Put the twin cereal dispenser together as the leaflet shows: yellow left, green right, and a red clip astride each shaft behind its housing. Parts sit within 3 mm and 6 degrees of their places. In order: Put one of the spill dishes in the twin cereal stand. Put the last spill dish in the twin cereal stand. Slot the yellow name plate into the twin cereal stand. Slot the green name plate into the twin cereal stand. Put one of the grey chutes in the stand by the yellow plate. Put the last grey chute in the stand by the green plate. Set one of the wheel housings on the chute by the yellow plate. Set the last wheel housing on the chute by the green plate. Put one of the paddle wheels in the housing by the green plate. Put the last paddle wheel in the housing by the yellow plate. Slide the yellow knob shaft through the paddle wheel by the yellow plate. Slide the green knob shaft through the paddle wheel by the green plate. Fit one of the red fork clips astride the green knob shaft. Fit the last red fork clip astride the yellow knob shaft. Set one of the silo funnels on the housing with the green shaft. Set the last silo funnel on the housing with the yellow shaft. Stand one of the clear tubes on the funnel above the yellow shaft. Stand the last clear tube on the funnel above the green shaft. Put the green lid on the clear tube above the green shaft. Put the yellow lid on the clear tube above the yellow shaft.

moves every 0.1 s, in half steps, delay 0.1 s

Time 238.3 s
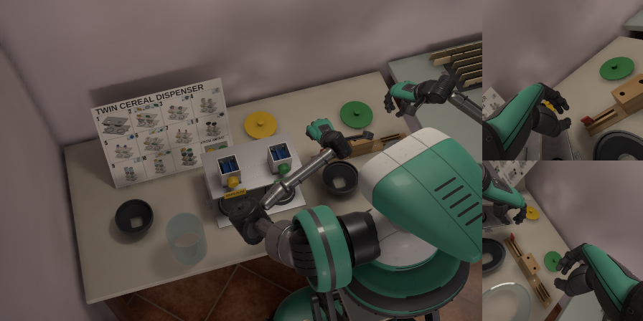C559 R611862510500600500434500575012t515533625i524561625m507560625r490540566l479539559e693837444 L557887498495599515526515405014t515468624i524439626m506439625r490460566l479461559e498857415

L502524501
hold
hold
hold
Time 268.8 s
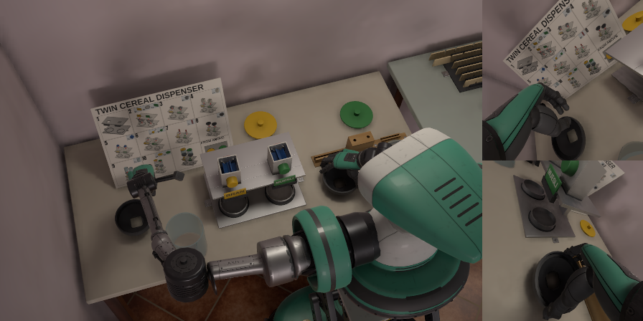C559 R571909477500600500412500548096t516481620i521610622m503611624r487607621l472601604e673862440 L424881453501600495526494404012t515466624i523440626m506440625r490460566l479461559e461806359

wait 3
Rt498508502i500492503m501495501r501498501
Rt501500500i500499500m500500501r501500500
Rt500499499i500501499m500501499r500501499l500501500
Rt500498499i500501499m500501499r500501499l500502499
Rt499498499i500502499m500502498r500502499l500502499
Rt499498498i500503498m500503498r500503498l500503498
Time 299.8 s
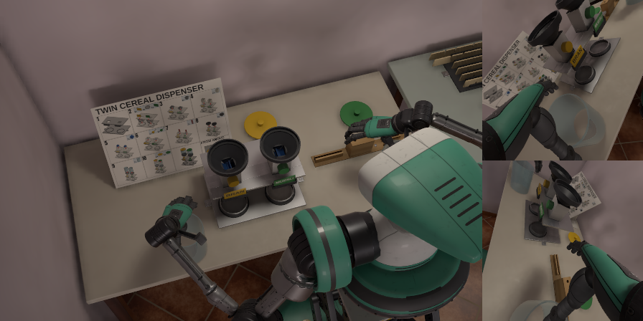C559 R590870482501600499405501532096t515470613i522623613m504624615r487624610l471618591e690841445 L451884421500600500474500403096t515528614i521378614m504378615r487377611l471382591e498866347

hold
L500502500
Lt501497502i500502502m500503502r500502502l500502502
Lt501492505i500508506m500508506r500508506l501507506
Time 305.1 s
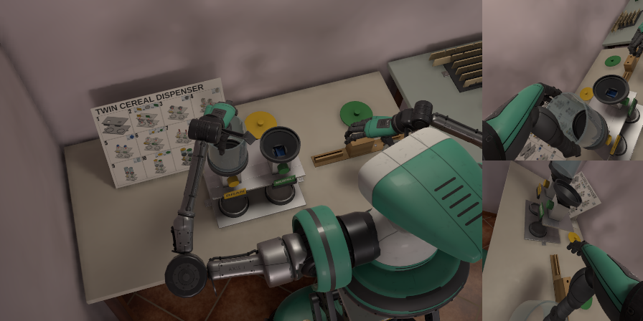C559 R590870482501600499405501532096t515470613i522623613m504624615r487624610l471618591e690841445 L483819463502599511475512404096t515515621i521393624m504394625r488398622l472401605e461806359

L501500498497500501500
L504500506492500503500
L504502511490500502500
L503502512492500503500
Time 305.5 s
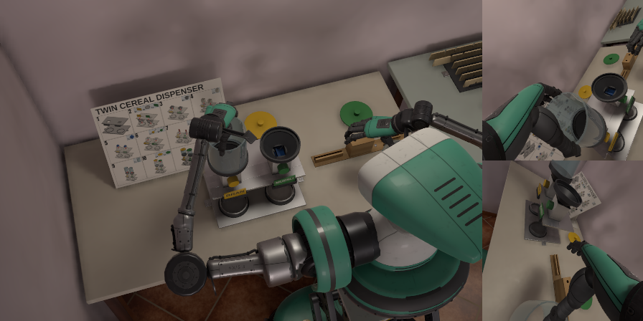C559 R590870482501600499405501532096t515470613i522623613m504624615r487624610l471618591e690841445 L484819463501600508475508404096t515515621i521393624m504394625r488398622l472401605e461805359

L504504511493500501500
L502502510495498502500
L502504510495498502500
L499506506496500498500
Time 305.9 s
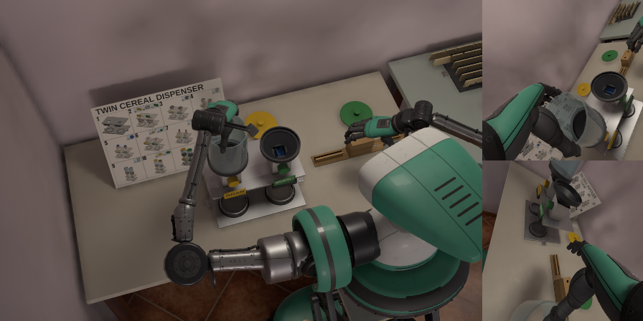C559 R590870482501600499405501532096t515470613i522623613m504624615r487624610l471618591e690841445 L484821465500600503475503403096t515515621i521393624m504394625r488398622l472401605e462797362

L498508506497500497500
L497506503499500497500
L497504501499500497500
L498502499
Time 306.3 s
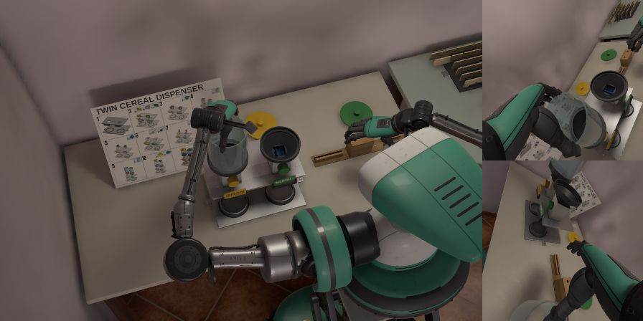C559 R590870482501600499405501532096t515470613i522623613m504624615r487624610l471618591e690841445 L484822466502600501475501403096t515515621i521393624m504394625r488398622l472401605e462794363

hold
hold
R521498502500498500500t500501500i499499500m500499500r500499501l500501499 L499500502t499487503i499509503m500505501
R544498504500496500500 L499502502t500495501i500503501m500502500r500501500l500499500
R570498504500494500500 Lt500501500i500499500m500499500r500499500
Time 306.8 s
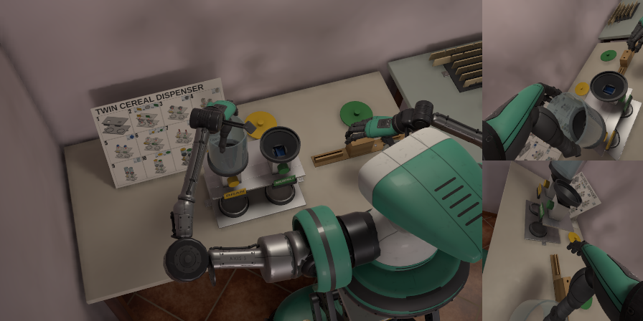C559 R592870482501600499405501531096t515470613i521623613m504623615r487624610l471618591e691840445 L484822467502600500475501403096t515515621i521393624m504394625r488398622l472401605e462794363

R587502505500492500500 Lt500501499i500498499r500498500
R590512504499492502500 Lt500502499i500498499m500498499r500498500l500498499
R577522503499494502500 L500498500t500501498i500497498m500497498r500497500l500498499
R549530502500496500500 L500486500t500503498i500492495m500494496r500494498l500496498
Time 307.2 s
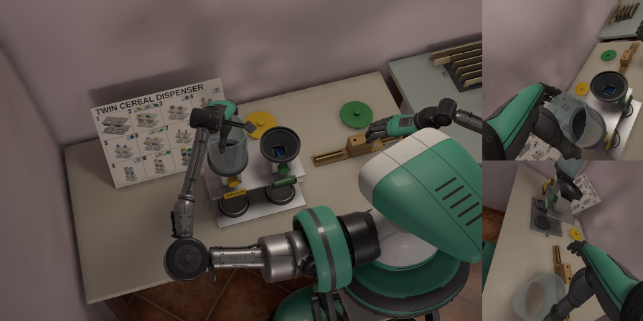C559 R609871483500600500403500526096t515471613i521622613m504623615r487623611l471619590e704824435 L484823467502600500475501403096t515518620i521392623m504393625r488396622l472400605e462794363

R522534501 L500472500t501510493i500485490m500488492r500484491l501491494
R506524501 L500466500t500508496i500488492l501487491
L497462501t499504497i500493494
L482462501t499499500i500500499m500498499
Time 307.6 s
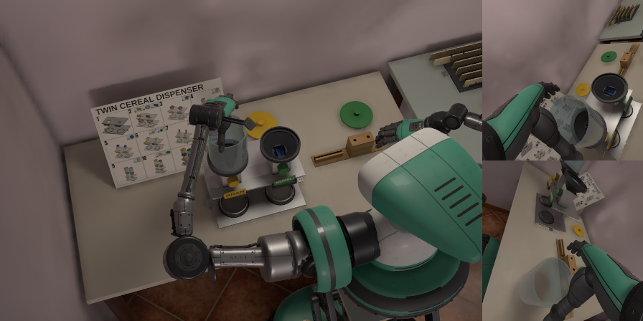C559 R616877483500600500403500524096t515471613i521622613m504623615r487623611l471619590e707816432 L484818467502600500475501403096t516527615i521380616m504382618r488382615l473392600e462792364

L461468501l499495496
L433492504500496500500
L411520503499492502500
L409548498498492504500
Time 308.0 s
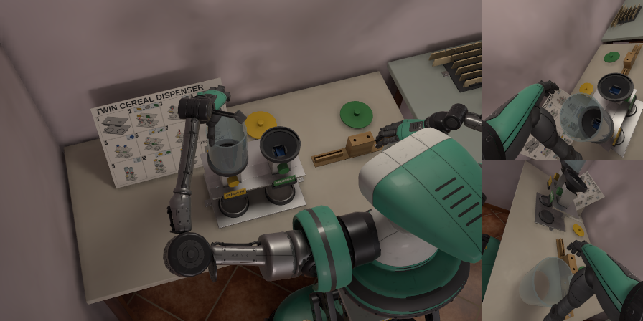C559 R616877483500600500403500524096t515471613i521622613m504623615r487623611l471619590e707816432 L476812467502600501476501403096t515526615i521380615m504380616r488379613l472384593e463789364

L416564492500492504500
L429568487501494503500
L442562484499496502500
L456550486499496502500
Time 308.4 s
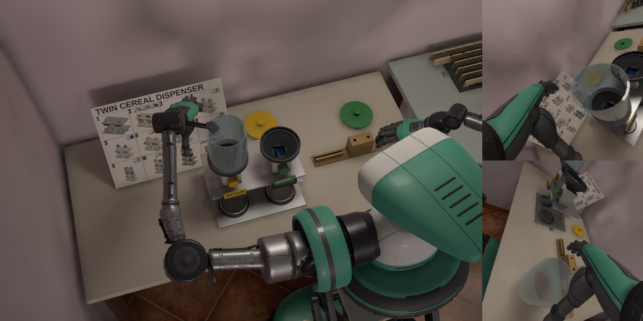C559 R616877483500600500403500524096t515471613i521622613m504623615r487623611l471619590e707816432 L458825466501600500482501402096t515526615i521380615m504380616r488379613l472384593e461798362

R500500500 L470534489
L485516494
L496504498
hold
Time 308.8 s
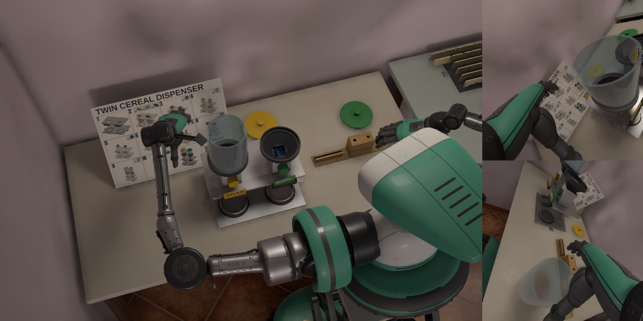C559 R615877483500600500403500524096t515471613i521622613m504623615r487623611l471619590e707816432 L451833463500600500483500401096t515526615i521380615m504380616r488379613l472384593e461804361

hold
hold
hold
R498498499
hold
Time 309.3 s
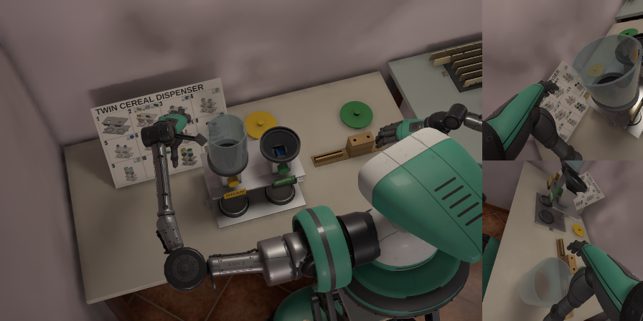C559 R616877483500600500403500524096t515471613i521622613m504623615r487623611l471619590e707816432 L451833463500600500483500401096t515526615i521380615m504380616r488379613l472384593e461803361

hold
hold
R500512500
R500526500
R502532501
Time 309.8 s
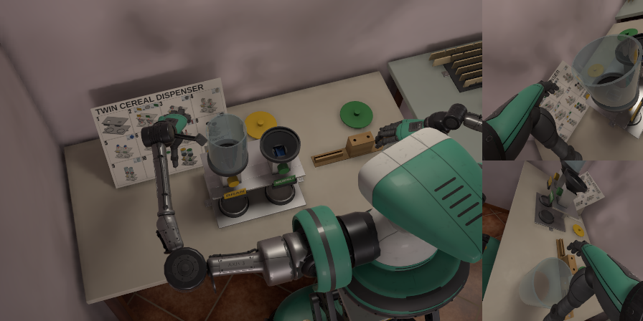C559 R615878483500600500403500524096t515471613i521622613m504623615r487623611l471619590e707817432 L451833463500600500483500401096t515526615i521380615m504380616r488379613l472384593e461803361

R502530501
R500524500
R500518500
R500510500
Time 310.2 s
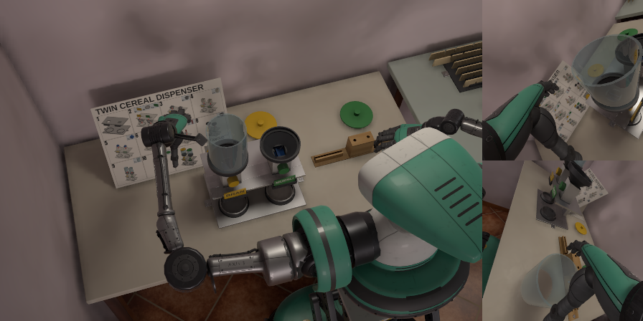C559 R615884483500600500403500524096t515471613i521622613m504623615r487623611l471619590e706820432 L451833463500600500483500401096t515526615i521380615m504380616r488379613l472384593e461803361

hold
hold
Ri500498502m500498502r500497502l501497503
Rt500505504i500492506m500492506r500491506l501492507
Rt500510506i500488508m500488508r500488508l501489509
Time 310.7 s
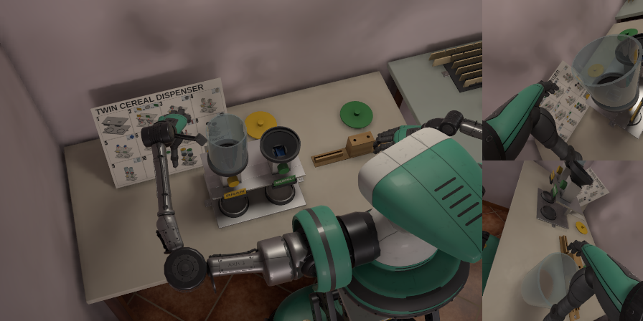C559 R615886483500600500403500524096t515471613i521622614m504622615r487622612l471619591e706821432 L451833463500600500483500401096t515526615i521380615m504380616r488379613l472384593e461803361

Ri500487508m500488508r500488507l500489509
Rt501507504i500488506m500488505r500488505l500490507
Rt501505503i500487504m500487503r500488502
Rt500506503i501500500m500495501r500491501l500496502
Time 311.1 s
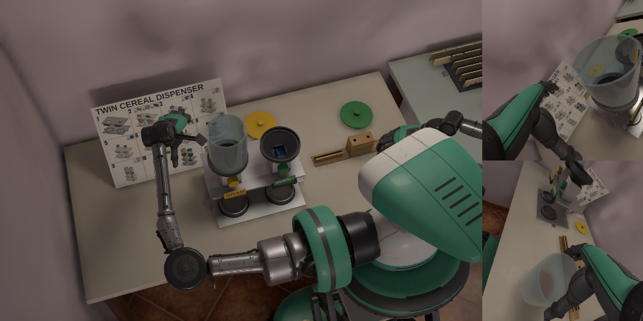C559 R615886483500600500403500524096t515481619i521608623m504608624r487608621l472605602e706821432 L451833463500600500483500401096t515526615i521380615m504380616r488379613l472384593e461803361

Rt500500499i500501500m500502500r500499500
Rt499510502i500498501m500501500
Rt499516503i500489503m500497500l500501500
Rt500516504m500494501r500499500
